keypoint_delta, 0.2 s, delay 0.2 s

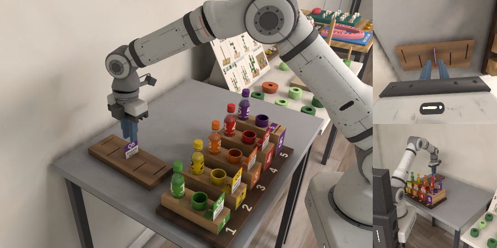R -153 542 777, 0 100 0, 79 0 -62, 18. Base. Camera 1417, 1 54 84, 100 -1 0

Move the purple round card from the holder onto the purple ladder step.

R500527501
